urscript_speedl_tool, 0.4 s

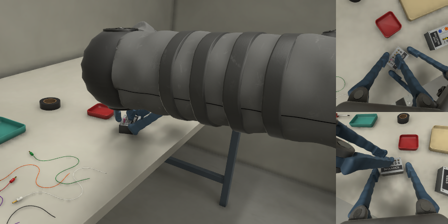R -52 405 837, -77 64 6, 8 0 100, 84. L -91 384 826, -20 89 42, 90 0 43, 19. Camera 433, 3 41 91, 100 -8 0

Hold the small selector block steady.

speedl(in_tool([-0.002, -0.001, 0.005, 0.00, 0.00, 0.00]), a=5) # right
rq_move(83) # right
speedl(in_tool([0.000, -0.001, 0.004, 0.00, 0.00, 0.00]), a=5) # left
rq_move(223) # left
